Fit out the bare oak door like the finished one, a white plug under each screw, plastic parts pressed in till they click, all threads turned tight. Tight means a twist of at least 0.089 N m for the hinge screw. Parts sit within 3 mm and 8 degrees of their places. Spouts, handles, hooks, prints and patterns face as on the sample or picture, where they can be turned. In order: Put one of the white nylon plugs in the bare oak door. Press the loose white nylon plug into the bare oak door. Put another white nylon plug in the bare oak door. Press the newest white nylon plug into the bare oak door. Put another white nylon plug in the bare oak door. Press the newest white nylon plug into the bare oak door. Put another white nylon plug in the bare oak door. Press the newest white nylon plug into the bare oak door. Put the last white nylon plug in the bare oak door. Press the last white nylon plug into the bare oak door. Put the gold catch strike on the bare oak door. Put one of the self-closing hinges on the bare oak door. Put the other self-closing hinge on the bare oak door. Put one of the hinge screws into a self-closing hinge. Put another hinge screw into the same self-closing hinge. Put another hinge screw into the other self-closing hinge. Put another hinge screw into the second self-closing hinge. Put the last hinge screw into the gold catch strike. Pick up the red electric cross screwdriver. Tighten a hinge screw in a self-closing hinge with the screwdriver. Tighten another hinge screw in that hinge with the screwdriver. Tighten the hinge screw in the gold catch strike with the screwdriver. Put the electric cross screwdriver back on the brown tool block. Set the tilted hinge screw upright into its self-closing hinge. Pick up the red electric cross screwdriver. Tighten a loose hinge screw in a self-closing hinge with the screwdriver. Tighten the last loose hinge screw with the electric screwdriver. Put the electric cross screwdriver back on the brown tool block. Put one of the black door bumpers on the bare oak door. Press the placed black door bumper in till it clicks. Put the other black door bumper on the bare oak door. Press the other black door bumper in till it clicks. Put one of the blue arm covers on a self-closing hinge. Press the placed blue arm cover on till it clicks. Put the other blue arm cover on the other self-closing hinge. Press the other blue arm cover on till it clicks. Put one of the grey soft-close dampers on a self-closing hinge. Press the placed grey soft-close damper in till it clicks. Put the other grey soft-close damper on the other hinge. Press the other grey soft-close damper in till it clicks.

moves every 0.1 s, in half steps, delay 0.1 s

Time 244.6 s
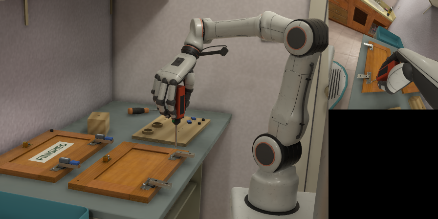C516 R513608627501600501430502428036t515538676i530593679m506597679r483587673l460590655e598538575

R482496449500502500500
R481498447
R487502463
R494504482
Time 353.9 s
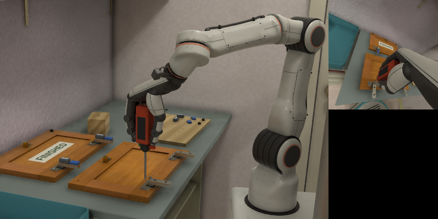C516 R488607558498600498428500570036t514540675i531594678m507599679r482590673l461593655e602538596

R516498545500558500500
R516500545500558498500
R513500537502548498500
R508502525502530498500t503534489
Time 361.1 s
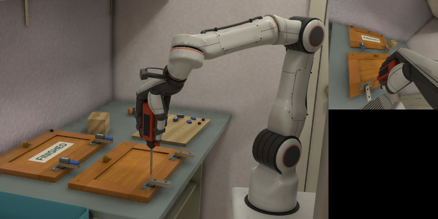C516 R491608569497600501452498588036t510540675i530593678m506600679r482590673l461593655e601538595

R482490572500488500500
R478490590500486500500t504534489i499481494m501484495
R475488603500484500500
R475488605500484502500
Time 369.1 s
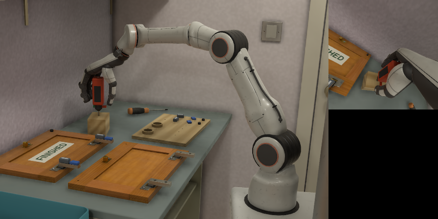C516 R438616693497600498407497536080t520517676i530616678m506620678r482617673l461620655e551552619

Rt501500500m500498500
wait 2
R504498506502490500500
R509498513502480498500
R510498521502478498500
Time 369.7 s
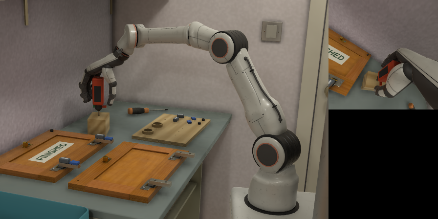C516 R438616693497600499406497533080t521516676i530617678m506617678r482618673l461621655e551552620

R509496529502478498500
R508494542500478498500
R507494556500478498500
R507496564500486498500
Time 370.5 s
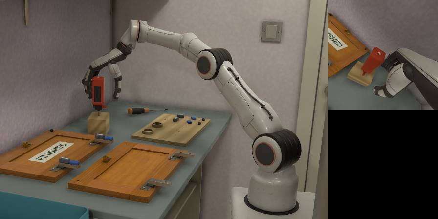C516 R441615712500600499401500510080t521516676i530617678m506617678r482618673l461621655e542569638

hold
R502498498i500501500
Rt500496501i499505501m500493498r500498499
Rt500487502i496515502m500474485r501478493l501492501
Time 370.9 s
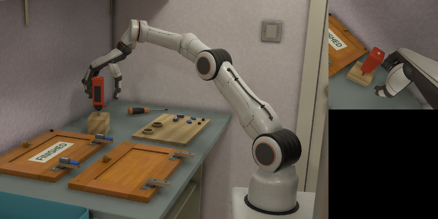C516 R441615712500600499401500510080t521516676i530617678m506617678r482618673l461621655e542569638

Rt501477501i494522500m502449455r502454472l505461491
Rt501477499i494520498m503456444r503445440l510435460
Rt500483497i495515497m503477449r503464437l507449436
Ri498508498r502488460l503479444
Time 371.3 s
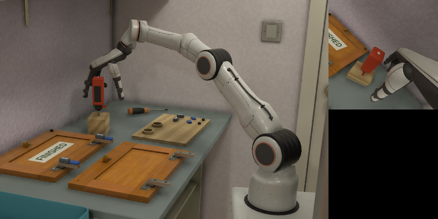C516 R441615712500600500401500511092t522490677i523643678m508564624r484560625l469562629e542569638

Rt500496499m500499489r501499486l500499475
Rm500500497r500499495l501500495
R504498498t500503501i500498501r500501494l500501496
R514500499t500509501i500493501
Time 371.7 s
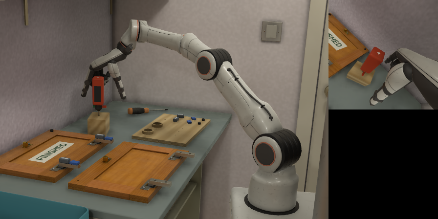C516 R441615712500600500401500510099t522485675i522648676m509562606r486555598l470554589e542569638

R530504501500498500500t500512501i500489501
R559512505500496500500t500512500i499490500
R583516509500494500500t500511500i500492499
R601520511500492500500t500512500i500491499
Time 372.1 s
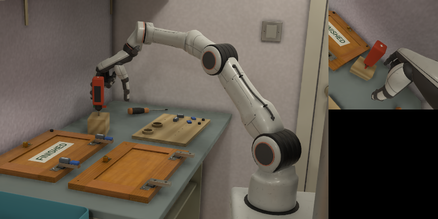C516 R450617713500600500400500508077t521499677i521634678m509562606r486557594l469555585e547564636

R605524511500492500500t500513500i500489500
R609526511498492500500t500512500i500488500
R607524511498492498500t500511500i500487500
R607524513500492498500t500509497i500488494
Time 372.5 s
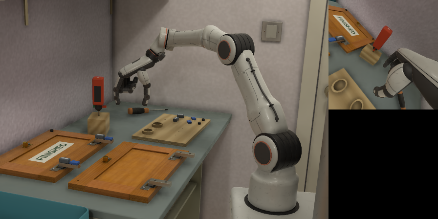C516 R472623716498600500400498502055t521514677i522619678m509562606r486557594l469555585e559555633

R609524513500490498500t500509491i500488486
R609524511498490498500t501510484i502488480
R609524513498492498500t500506487i502490485
R607526513498492496500t501503491i502490493
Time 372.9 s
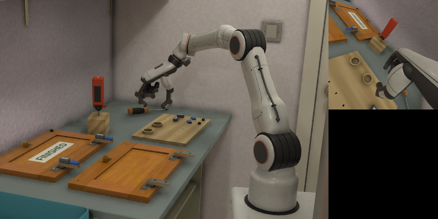C516 R495629719498600500400498496032t522528664i523601660m509562606r486557594l469555585e568551632

R607524513498490496500t501506493i501491499
R607526513500490498500t502512494i501490500
R609526513500492498500i501495500
R607526511498492496500t501507499i500496500
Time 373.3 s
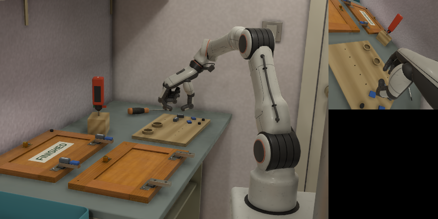C516 R518634722498600501401498489017t524538655i525590657m509562606r486557594l469555585e575550633

R599524512498492496500t500502500i500498500
R579522509498494498500t500501500
R557520505500496498500t500502500
R530522501t500504500
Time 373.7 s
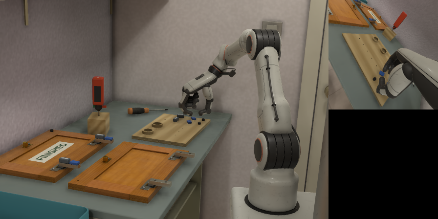C516 R537640725498600500401498485012t524542654i525588657m509562606r486557594l469555585e582551635

R512524501500498496500t500502500i500497499m500500499r500500499l501500499
R500516500t501504498i501494497m500500496r500501497l501501497
Rt501500500i500499500m499500500r500501500l501500500
R500496498500500500500t500501501i500502501m500500502r500500501l500500501
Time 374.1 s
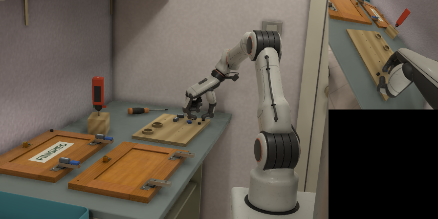C516 R539644725499600500401499484006t524546654i526584655m509562603r486557592l470556583e583552637

hold
hold
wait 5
R498500498
hold
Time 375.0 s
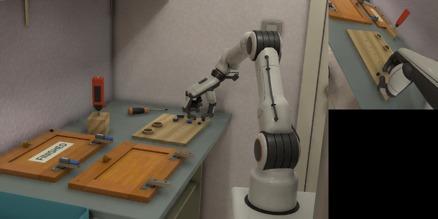C516 R540643725499600500401499484007t524546655i525587657m509562606r486557594l470555585e583552637

hold
hold
R501504492
R503508484
R502514482
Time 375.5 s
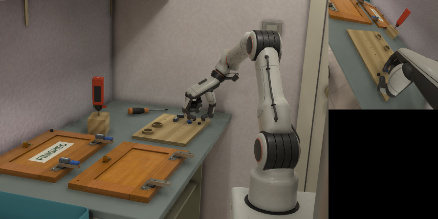C516 R539644724499600500401499484007t524546655i525587657m509562606r486557594l470555585e582552637

R503516488
hold
hold
R500498498
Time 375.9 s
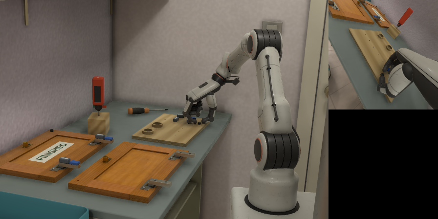C516 R540647722499600500401499484007t524546655i525587657m509562606r486557594l470555585e583551636

hold
Rt500503500i500497500
Rt500506500i500495500
Ri500495500
Ri501495500
Rt500503500i501495500
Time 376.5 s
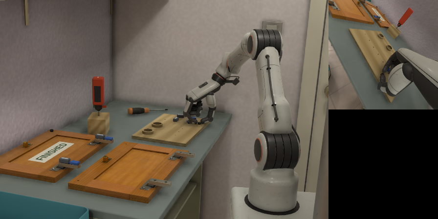C516 R540647722499600500401499484001t524550655i525584657m509562606r486557594l470555585e583551636

Rt500498500i501495500
Rt500500499i500499499
Rt500502498i500499498m500500496r500500497l501501497
Rt501504498i500498498r500500496
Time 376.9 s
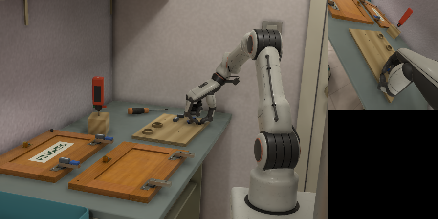C516 R540647722499600500401499484000t524550655i526579657m509562606r486557594l470555585e583551636

Rm500500495r500500496l501500496
Ri500498500m500500496r500501496l500500497
Rm500500496l500501497
Rr499501497
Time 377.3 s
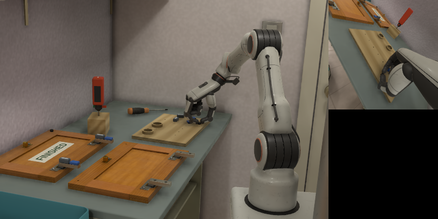C516 R540647722499600500401499484000t524552654i526579656m509562601r486557589l470556581e583551636

hold
R500498498
R500496498
R500490498
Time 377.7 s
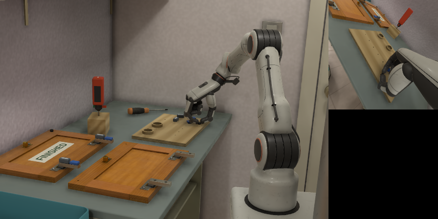C516 R540647722499600500401499484000t524552654i526579657m509562597r486558586l469557578e583551636

R500486498
R500482498
R500478498
R498464496
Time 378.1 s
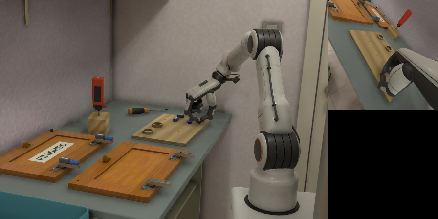C516 R540645722499600500401499484000t525552654i526579657m509562597r486558586l469557578e583551635

R495456492
R488464481
R479476468500498498500
R468488451500496498500
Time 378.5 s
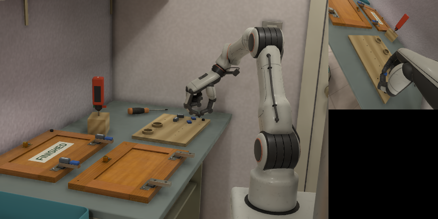C516 R539637720499600500401499484000t525552654i526579657m509562597r486558586l469557578e583549632

R457494437500496498500
R447500422500496498500
R441498415502496498500
R438498411502496498500
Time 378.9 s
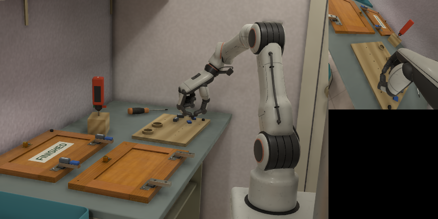C516 R532636710501600500402501481000t525552654i526579657m509562597r486558586l469557578e581544622

R436498407500494498500
R438498409500494500500
R438496409500496500500
R438496409500496498500
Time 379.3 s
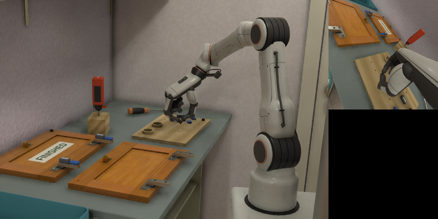C516 R517636688503600502403504477000t525552654i526579657m509562597r486558586l469557578e580539608

R438498409500494498500
R438500409
R438498411498496500500
R438498411500494500500
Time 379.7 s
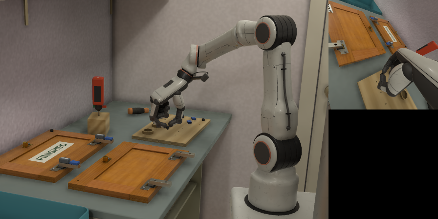C516 R504636668506600503404506474000t525552654i526579657m509562597r486558586l469557578e582537597

R438498409500494500500
R438498409500496500500
R438498409500496500500
R436498411498494500500
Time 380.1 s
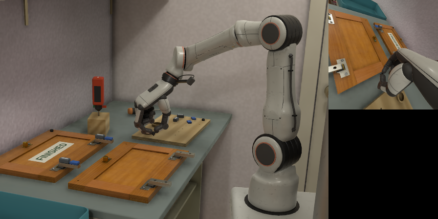C516 R492636651507600503405508471000t525552654i526579657m509562597r486558586l469557578e583537591

R438498411498494500500
R438500413500496500500t500502500i501497498
R436498411500496500500
R436498409498496500500
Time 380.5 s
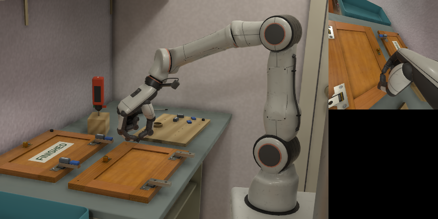C516 R478636630510599504406511467000t525552654i526579657m509562597r486558586l469557578e583537590

R438498411498496500500
R438498411500494500500
R436498411500494500500
R436498413498496500500
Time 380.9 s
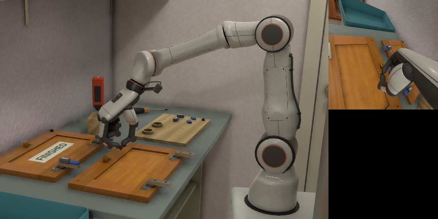C516 R464636610512599505408513464000t525552655i527579656m509562597r486558586l469557578e578537590

R438500413498496500500
R436500411498496500500
R438498413500496500500
R441498417500496500500
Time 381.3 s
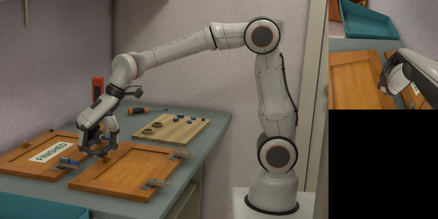C516 R451636591514599506409515461000t525552655i527579656m509562597r486558586l469557578e568539590

R448498426498496500500
R457500441498496500500
R468506459
R482518473
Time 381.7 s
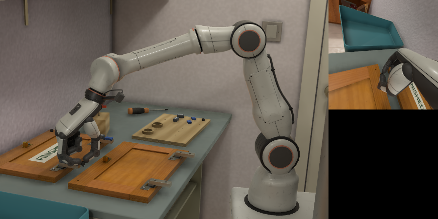C516 R440636575515599507411517458000t525552655i527579656m509562597r486558586l469557578e557542587

R491530489i500498499
R498528498
R500520502
R502510502
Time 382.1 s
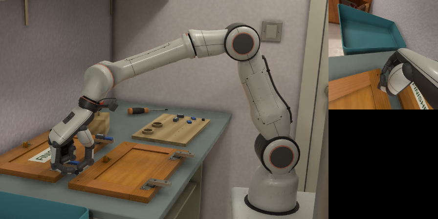C516 R437641571515599507411517458000t525552655i526579656m509562597r486558586l469557578e554543586

hold
hold
hold
hold
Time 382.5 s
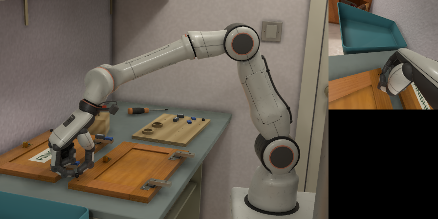C516 R437643571514599506411516458000t525552655i526579656m509562597r486558586l469557578e553544586

hold
R502496504
hold
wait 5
R506498496t500503498i500499500
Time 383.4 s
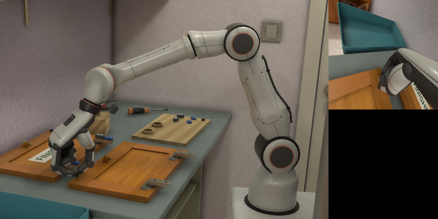C516 R437643571514599506411516458000t525552655i526579656m509562597r486558586l469557578e553543587

R507498491
R509500489
R507500491
R505500494
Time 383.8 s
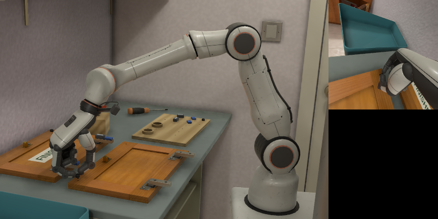C516 R438643569514599507411516458000t524552654i526579657m509562597r486558586l469557578e554543586

R504500498
hold
R502500502
hold
hold
